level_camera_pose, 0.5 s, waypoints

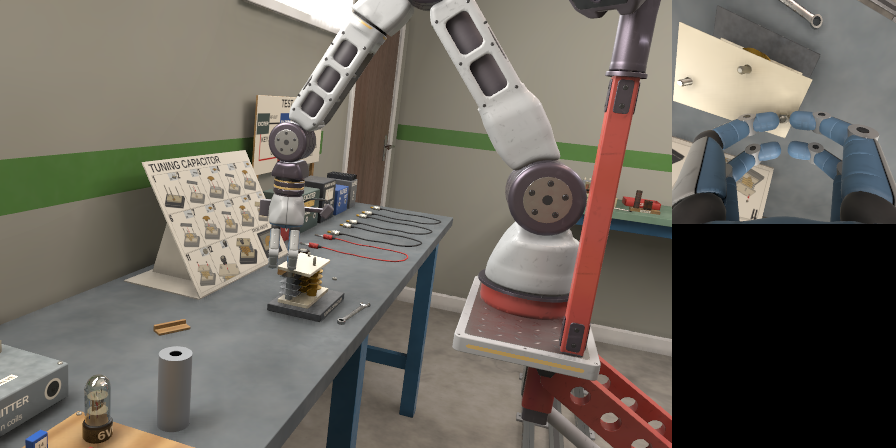R -75 350 1109, -1 100 0, 8 0 -100, 10, tips 18 -12 131, 18 14 131, -18 11 131, -18 -11 131. Base. Camera 442, 2 22 97, 100 -9 0
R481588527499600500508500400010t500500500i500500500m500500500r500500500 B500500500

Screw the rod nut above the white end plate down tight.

R482588526499600500547500412002t500503499i500494498m500493498r500507498
